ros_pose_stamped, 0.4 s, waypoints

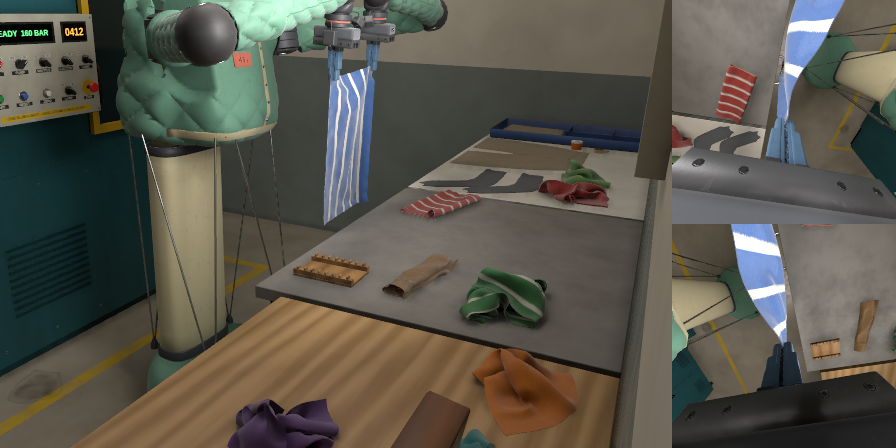R 495 -93 1226, -6 0 -100, 100 6 -6, 2. L 481 146 1233, -7 6 -100, -100 -6 6, 2. Base. Camera 1350 -1549 1393, -47 82 -32, 86 51 2
right_pose: {position: {x: 0.4947, y: -0.0927, z: 1.2261}, orientation: {x: -0.686, y: -0.727, z: 0.023, w: 0.022}}
right_gripper: {position: 0.0019}
left_pose: {position: {x: 0.4814, y: 0.1457, z: 1.2334}, orientation: {x: 0.726, y: -0.686, z: -0.047, w: 0.000}}
left_gripper: {position: 0.0019}
base: {forward: 0.0000, left: 0.0000, turn_left: 0.000}

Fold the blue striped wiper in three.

right_pose: {position: {x: 0.4931, y: -0.0898, z: 1.1926}, orientation: {x: -0.686, y: -0.727, z: 0.024, w: 0.026}}
right_gripper: {position: 0.0004}
left_pose: {position: {x: 0.4795, y: 0.1485, z: 1.2009}, orientation: {x: 0.725, y: -0.687, z: -0.048, w: 0.001}}
left_gripper: {position: 0.0011}
base: {forward: -0.0001, left: -0.0001, turn_left: 0.000}
